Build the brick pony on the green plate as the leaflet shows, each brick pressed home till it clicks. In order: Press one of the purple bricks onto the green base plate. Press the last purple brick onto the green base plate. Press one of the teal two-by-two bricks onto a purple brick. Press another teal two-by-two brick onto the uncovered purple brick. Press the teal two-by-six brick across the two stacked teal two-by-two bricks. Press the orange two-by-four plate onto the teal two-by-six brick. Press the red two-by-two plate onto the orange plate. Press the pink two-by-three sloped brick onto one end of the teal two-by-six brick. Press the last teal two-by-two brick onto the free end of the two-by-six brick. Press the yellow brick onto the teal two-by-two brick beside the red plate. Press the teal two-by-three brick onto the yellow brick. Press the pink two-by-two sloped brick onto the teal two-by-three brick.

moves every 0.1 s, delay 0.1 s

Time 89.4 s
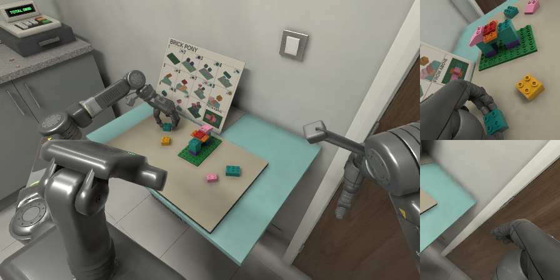C543 R561596318500600499553501585096t515488623i521606624m504606625r487607622l472604602e570599242 L450661443500600500401500516031t515477624i524432625m506432625r490460566l479461559e376625394

L499497499t501495499i499502499m500502499
L500489498t501484496i499506498m500506497r500500498l500500498
L502478496500501500500t502474492i498511496m499511495r500500497e504488501
L510466488500504500500t502474492i498513496m499512495l500500497
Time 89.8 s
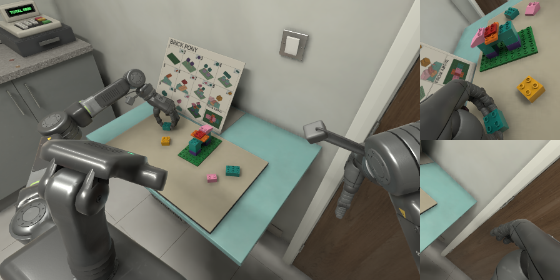C543 R561597318500600499553501585096t515488623i521606624m504606625r487607622l472604602e570599242 L450659443500600500401500516027t515476624i524433625m507434625r490460565l479460558e376625394

L518458478500508500500t503474492i498514496m499514495r500500497
L527461469500511500500r500500497l501499498
L531468465500513500500m500513495r500500497l501499498
L534476461500514500500i499513496r500500497l500499498e519489505
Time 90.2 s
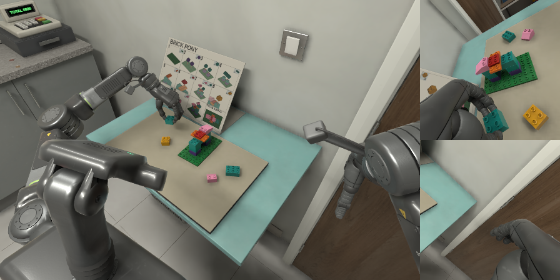C543 R561596318500600500553500585096t515488623i521606624m504606625r487607622l472604602e570599242 L458644434500600500404500527026t515475624i523434625m506435625r490460561l479460555e379618395

L535481460500515500500e520489504
L535486459499515500500t502473491r500499497l500500498e522491504
L535490459499515500500
L532498462500514500500l500499498
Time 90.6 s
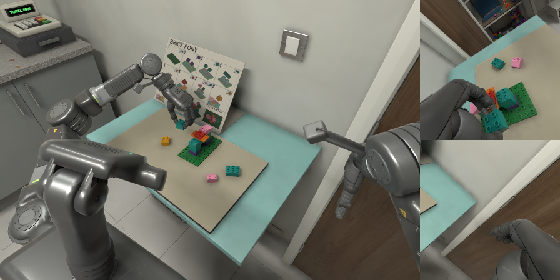C543 R561596318500600500553501585096t515488623i521606624m504606625r487607622l472604602e570599242 L471637417500600500412500547026t515475624i524434625m507435625r491459558l479459553e387614396

L527507468500512500500
L516513481500507500500r499499499
L506515493
L499511499
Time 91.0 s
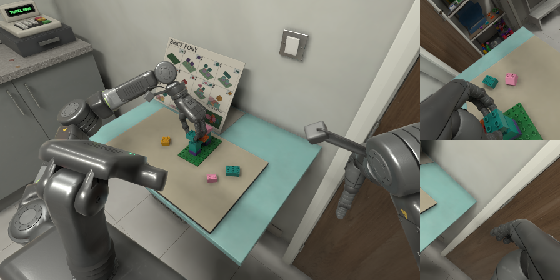C543 R561597318500600499553501585096t515488623i521606624m504606625r487607622l472604602e570599242 L480641406499600500419499558026t515475624i524434625m507434625r490458557l478458552e394615397

Lr500498499l500500499
L498500500500500499500
L499499499
hold
